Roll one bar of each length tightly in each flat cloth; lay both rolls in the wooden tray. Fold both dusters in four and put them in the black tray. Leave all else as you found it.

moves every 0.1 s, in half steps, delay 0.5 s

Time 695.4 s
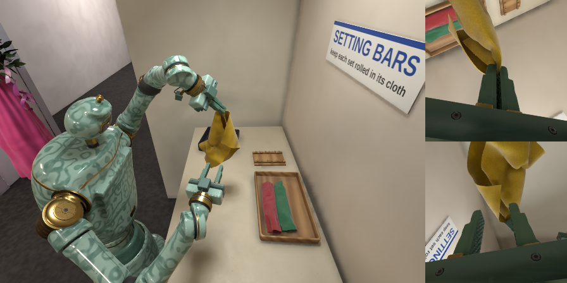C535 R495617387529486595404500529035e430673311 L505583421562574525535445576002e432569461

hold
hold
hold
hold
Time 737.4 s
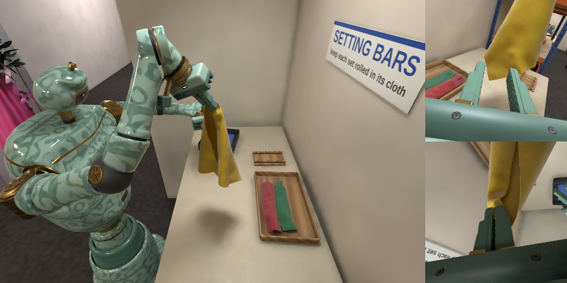C535 R497562386557578525420547537002e440577336 L494619439537503407407496463030e415628532

R506496500483506487500
R506496498492520495500
R504496498496530498500
R504496500496534498500e485458511
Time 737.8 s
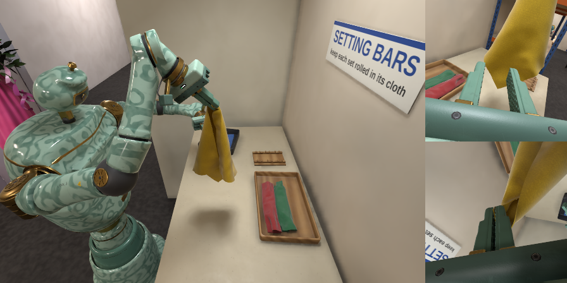C535 R499561386566572519425562523002e440579337 L494619439537503407407496463030e415628532

R504496500498534498500
R502498498498534500500
R502500500498534500500
R502498500498534500500e482460531
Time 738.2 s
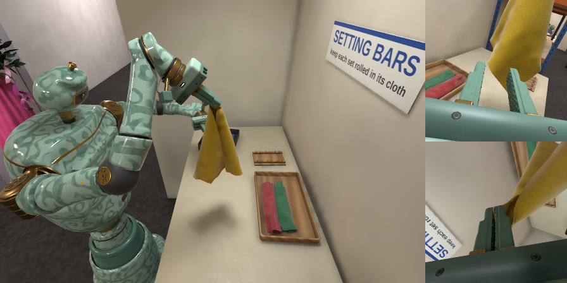C535 R500560386574567508433572518002e441579339 L494619439537503407407496463030e415628532

R502498500498534500500
R500496498498532500500
R500498500500520500500e486478525
hold
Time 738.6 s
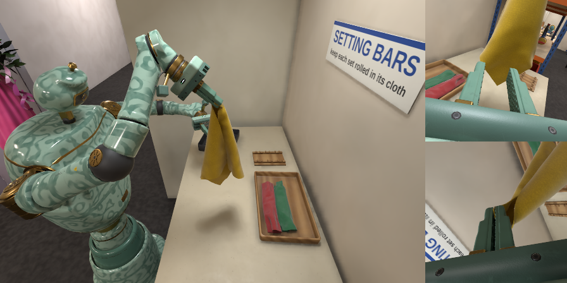C535 R501560386573567489439572532002e438571343 L494619439537503407407496463030e415628532

R498498498
hold
hold
hold
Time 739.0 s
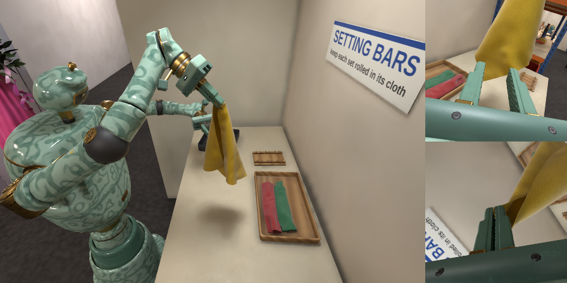C535 R502560386568567470448573545002e434564350 L494619439537503407407496463030e415628532

hold
hold
hold
hold
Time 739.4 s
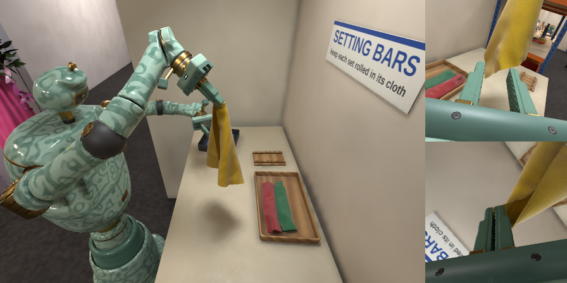C535 R502560386567567468450573547002e433563351 L494619439537503407407496463030e415628532

hold
hold
hold
hold
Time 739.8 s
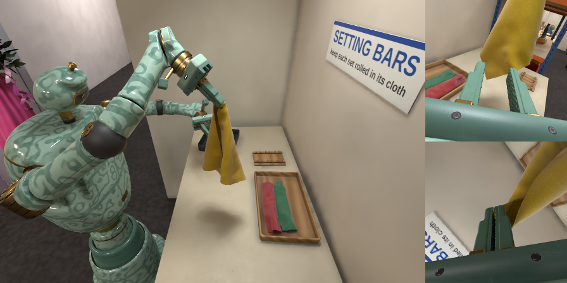C535 R502560386567567468450573546002e433563351 L494619439537503407407496463030e415628532

hold
hold
hold
hold
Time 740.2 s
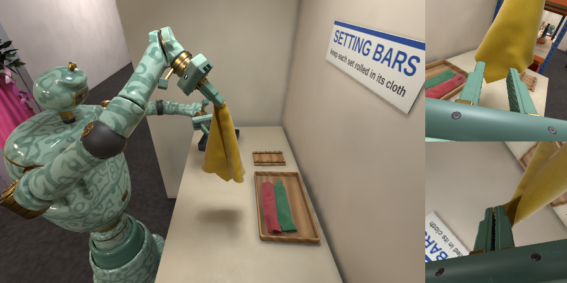C535 R502560386567567468450573546002e433563351 L494619439537503407407496463030e415628532

hold
hold
hold
hold
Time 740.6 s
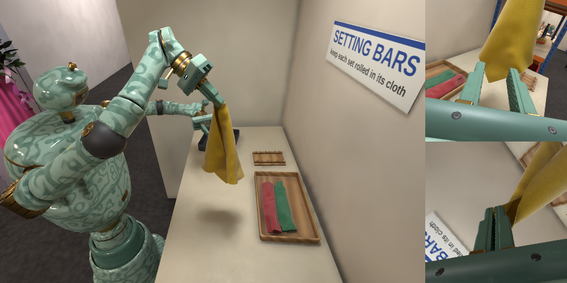C535 R502560386567567468450573546002e433563351 L494619439537503407407496463030e415628532

hold
hold
hold
hold
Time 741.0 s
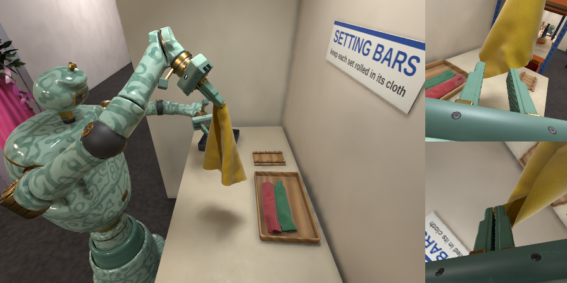C535 R502560386567567468450573546002e433563351 L494619439537503407407496463030e415628532

hold
hold
hold
hold
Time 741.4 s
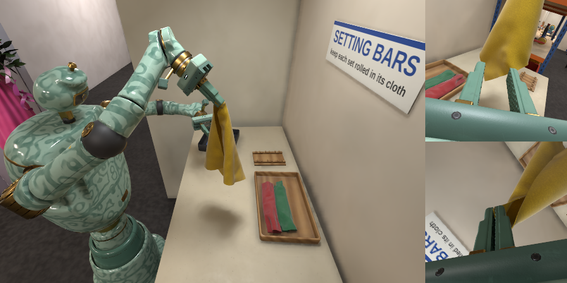C535 R502560386567567468450573546002e433563351 L494619439537503407407496463030e415628532

hold
hold
hold
hold
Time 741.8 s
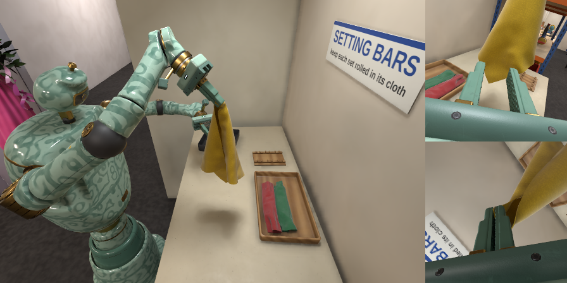C535 R502560386567567468450573546002e433563351 L494619439537503407407496463030e415628532

hold
hold
hold
hold
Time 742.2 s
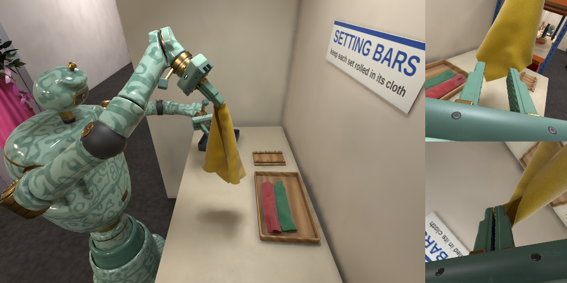C535 R502560386567567468450573546002e433563351 L494619439537503407407496463030e415628532

hold
hold
hold
hold
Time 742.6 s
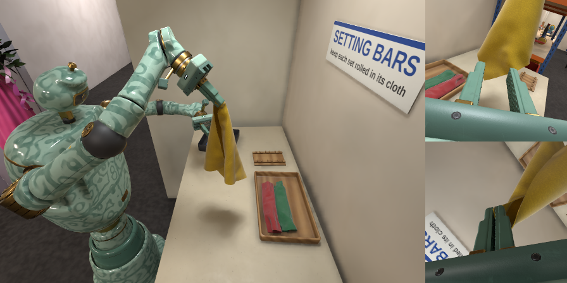C535 R502560386567567468450573546002e433563351 L494619439537503407407496463030e415628532

hold
hold
hold
hold
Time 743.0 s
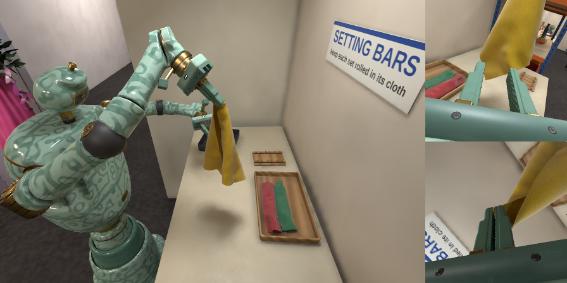C535 R502560386567567468450573546002e433563351 L494619439537503407407496463030e415628532

hold
hold
hold
hold
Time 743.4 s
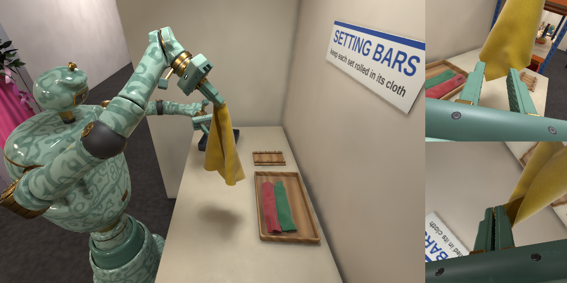C535 R502560386567567468450573546002e433563351 L494619439537503407407496463030e415628532

hold
R500494500500492498500 L498504494496502498500
R500488500500482498500 L495508488494504498500
R500488500502478498500 L495510486492504499500
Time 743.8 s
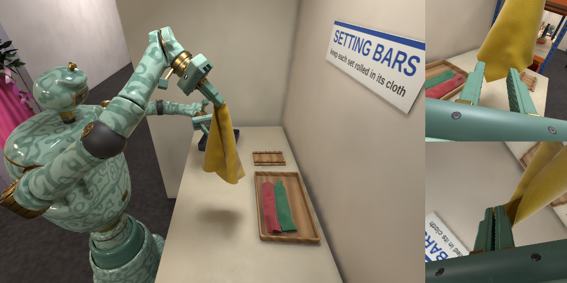C535 R502560386567567468450573546002e433563351 L494619439537503407407496463030e415628532

R500488500502478496500 L495508486492504497500
R500486502502478496500 L493510486490504497500
R500486504502478498500 L493510486490504497500
R500486502500478498500 L495510486490504499500
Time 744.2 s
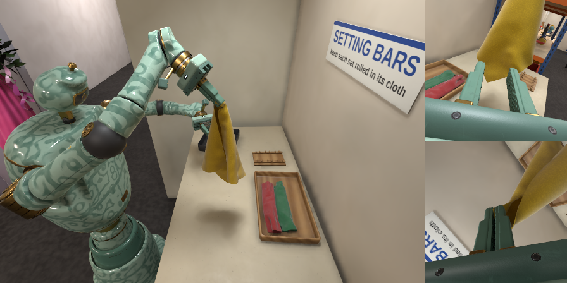C535 R502560386568567469449573545002e433563351 L494619439536502407407496464030e415629531

R500488502500478496500 L495508488492506499500
R500488502502476496500 L495510486492506499500
R500488502502476498500 L495510486492504497500
R498486502500478498500 L495510486490504497500
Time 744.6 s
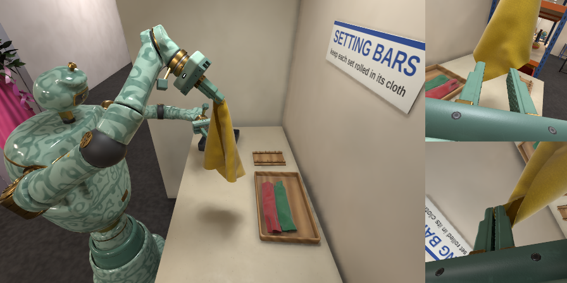C535 R502557386573565482444574537002e435565345 L493621436533496406406496467030e415635529

R498488504500478498500 L493508488490506499500
R498488504500476498500 L493510488492506499500
R498488500502478498500 L495510486492504497500
R498486500502478496500 L495510486492504497500
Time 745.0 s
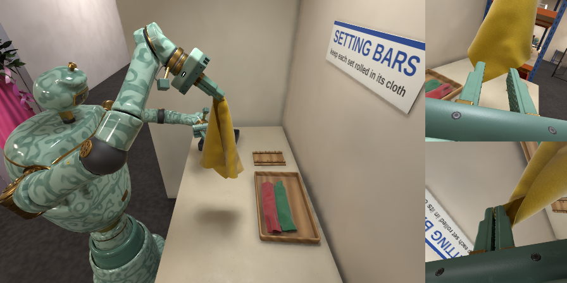C535 R503554387577564496439575527002e436568340 L492624433529488405404495471030e416642524

R498486502500478496500e506514496 L493508486492504499503
R498488504500476498500 L495510488492504499500
R498488504500478498500 L495510488490506497500
R498488502502478498500 L495510486490506497500
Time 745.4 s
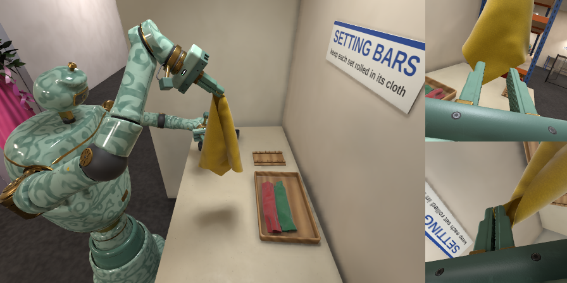C535 R503552388577563507436575517002e436569339 L491626430526483405403495475030e416646521

R496488502502478498500 L493510486492504499500
R496486502502478496500 L493510486492504499500
R496486502500478496500 L495508488492504497500
R496488502500476498500 L495510488490506497500
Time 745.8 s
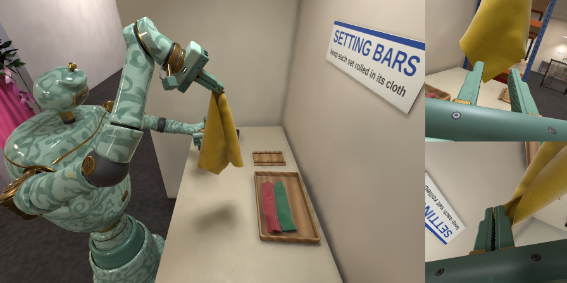C535 R503550388576562520436576507002e437572337 L490628428523476405403495478033e416651517

R496488502502476498500 L495510488492506499500
R496488502502478498500 L495510488492504499500
R496486502500478498500 L493510486492504497500
R496486502500478496500 L493510488490506497500
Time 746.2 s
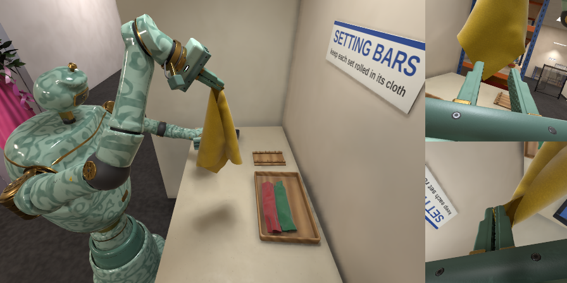C535 R502547389572560534437578496002e438573336 L489631425518469407402495483033e416656511

R496486502502478496500 L495508488492506499500
R496488502502478498500 L495510488492504499500
R494486502500478498500 L493510486492504499500
R494486502500478496500 L493510488490504499500
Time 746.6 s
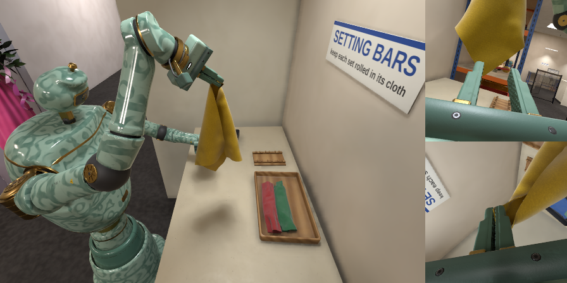C535 R502545389566559546439578486002e438573336 L488633422514463408401496486033e417659506

R494486500502478496500 L495508488492506497500
R494488500502478498500 L495510488492506497500
R496488500500478498500 L495510488492504499500
R494488502500478498500 L493510488492504499500
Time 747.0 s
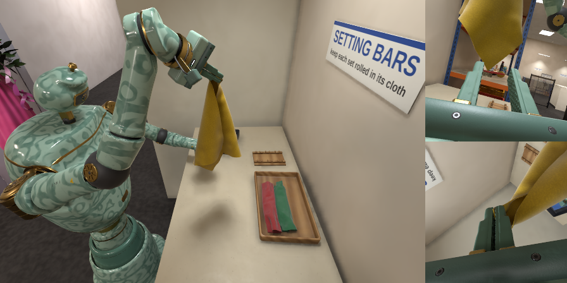C535 R501542389560558556443579478002e438572337 L487635420510457410401497490033e417661503

R494486502500480498500 L493508488492504497500
R496490500500488498500 L495506492494504498500
R498496500500496498500
hold
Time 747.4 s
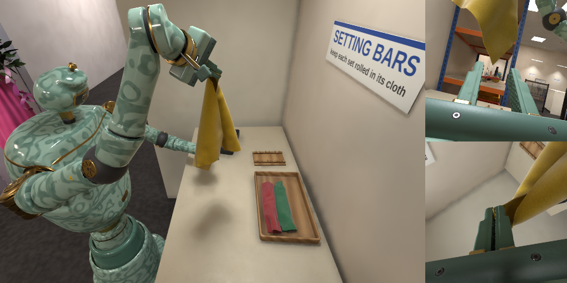C535 R500540390549557566450581469002e436569339 L486637417506451413400499494033e418664497

hold
hold
hold
hold
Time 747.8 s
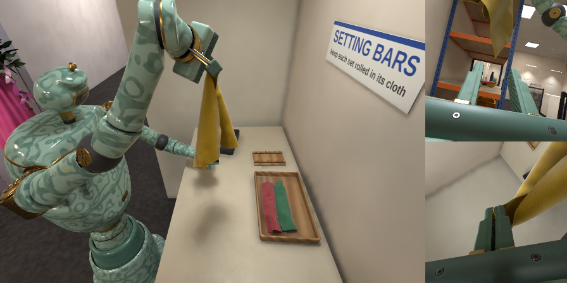C535 R500538390542556571454581463002e434565342 L486639415503447415400499497033e419665493

hold
hold
hold
hold
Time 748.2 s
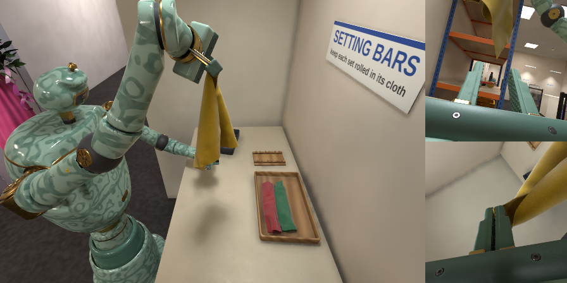C535 R500538390542556571455581463002e434565341 L486639415503447416400499497033e419665493

hold
hold
hold
hold
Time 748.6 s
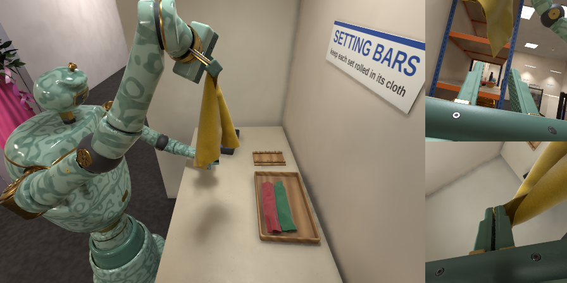C535 R500538390542556571455581463002e434565341 L486639415503447416400499497033e419665493

hold
hold
L500496494
L504480468496508498500
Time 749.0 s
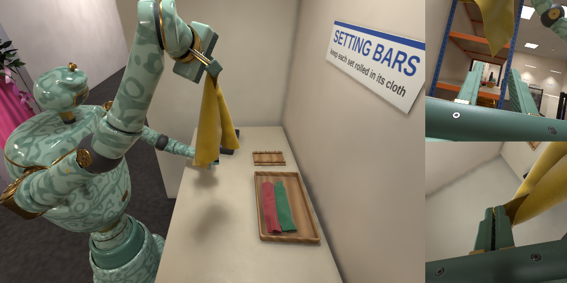C535 R500538390542556571455581463002e434565341 L486639415503447416400499497033e419665493

L508462439492516499497
L510458433492516501500
L504464446494512500500
R496500500500498500500 L500474464
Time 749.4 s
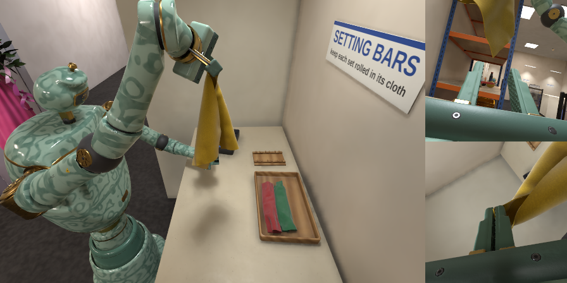C535 R500538390542556571455581463002e434565341 L486639415503447416400499497033e419665493

L498482476
R498498500 L499484480500500500500
L497484480
L497486480
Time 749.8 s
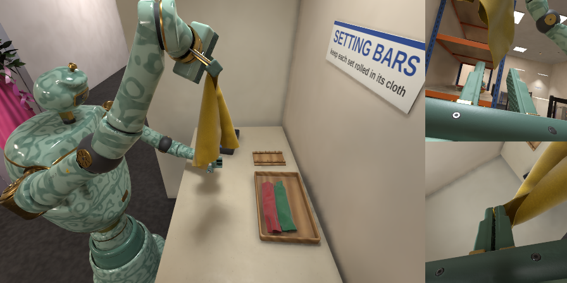C535 R500538390542556571455581463002e434565341 L488631403493442419400500508030e427661482

L497486482
L497490488
hold
hold
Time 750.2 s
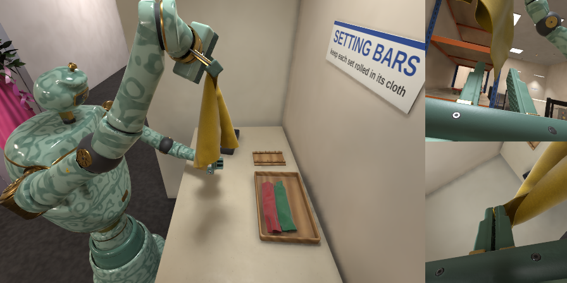C535 R500538390542556572455581463002e434565341 L487628398493442419400500509030e428661479

hold
L500500500500500500492
hold
hold
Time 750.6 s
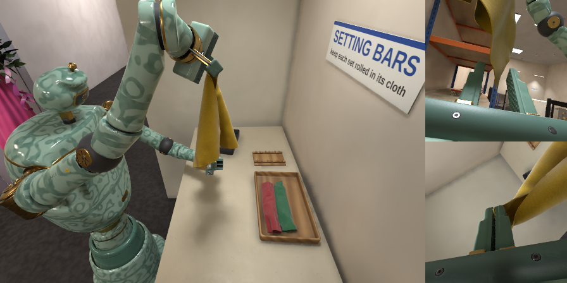C535 R500538390542556572455581463002e434565341 L487626395493442419400500509030e429661478

L498498500500500500493
hold
hold
L500500502500500500493
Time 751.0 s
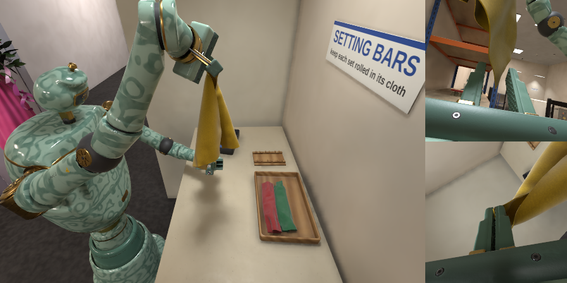C535 R500538390542556572455581463002e434565341 L487626395493442419400500509022e429661478

hold
L498498500500500500497
hold
L498500500500500500497
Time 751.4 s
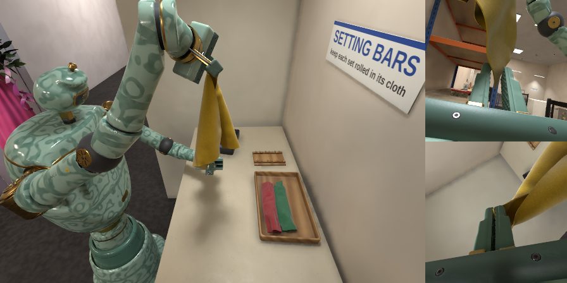C535 R500538390542556572455581463002e434565341 L487626395493442419400500509015e429661478

hold
hold
hold
hold
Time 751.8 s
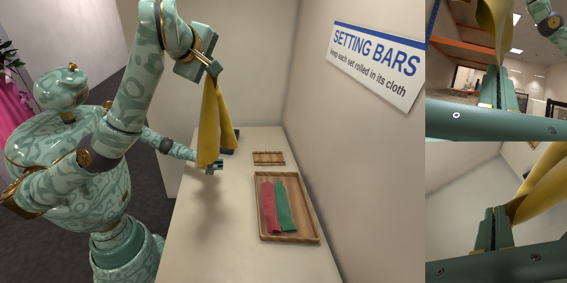C535 R500538390542556572455581463002e434565341 L487626395493442419400500509002e429661478

hold
hold
hold
hold
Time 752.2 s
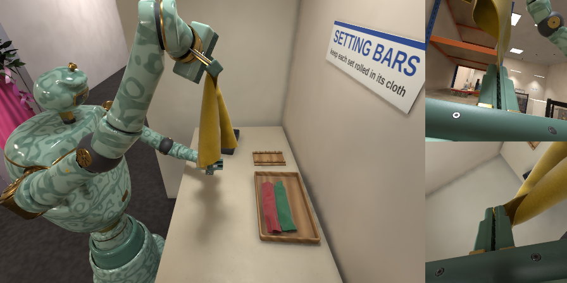C535 R500538390542556572455581463002e434565341 L487626395493442419400500509002e429661478

hold
hold
hold
hold
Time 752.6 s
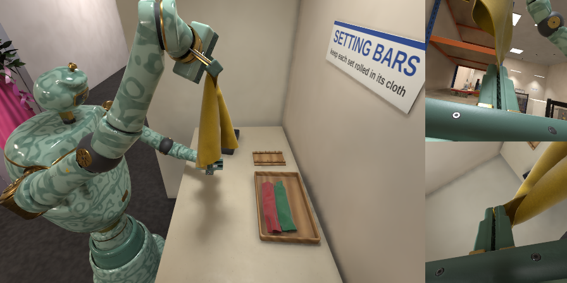C535 R500538390542556572455581463002e434565341 L487626395493442419400500509002e429661478

hold
hold
hold
hold
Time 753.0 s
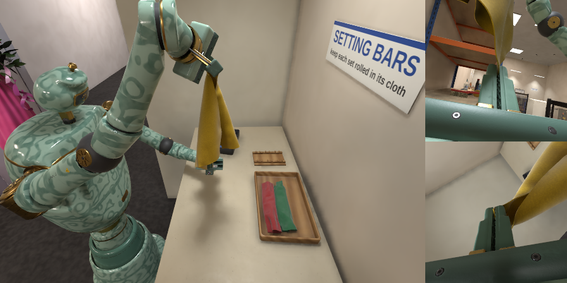C535 R500538390542556572455581463002e434565341 L487626395493442419400500509002e429661478

hold
hold
hold
hold
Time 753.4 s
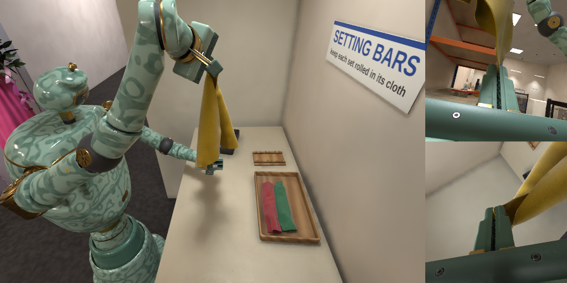C535 R500538390542556572455581463002e434565341 L487626395493442419400500509002e429661478

hold
R498510476502502500500 L503476512512496505500
R499522450506502500500 L508454524527494512500
R500528438506500500500 L510444527533492514500
